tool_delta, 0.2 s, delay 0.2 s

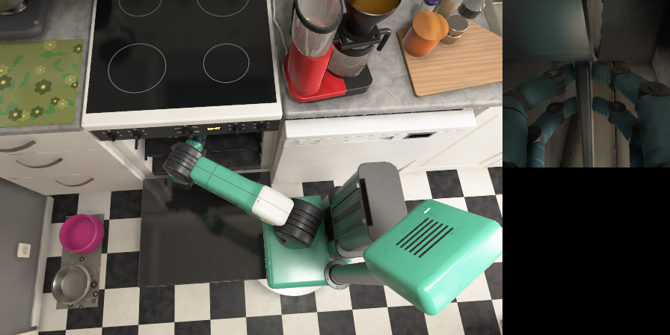R -209 1301 610, 22 14 97, 5 -99 13, 7, tips 19 -13 146, 18 10 145, -18 11 145, -18 -12 146. Camera 1771, 0 95 31, 100 0 0

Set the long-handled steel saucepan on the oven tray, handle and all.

R500500500500500498501t500497500i500502500m500502500r500497500
